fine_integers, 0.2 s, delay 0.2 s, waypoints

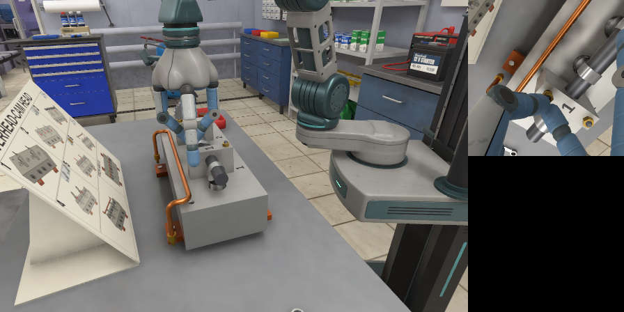R 511 241 194, 1 0 -100, -97 -24 -1, 0, tips 0 -7 155, 101 0 155, 0 7 155, -87 0 160. Base. Camera 386 738 413, 8 -88 -47, -100 -8 -3
51103,24063,19350,-24737,19276,-70,0,0,-734,15481,10105,0,15501,0,693,15534,-8739,0,15988,0,0,0

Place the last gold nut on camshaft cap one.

51096,24073,19342,-24744,19268,-70,530,0,-1260,15772,12447,0,13797,0,1095,15784,-12445,0,13831,3,0,-5
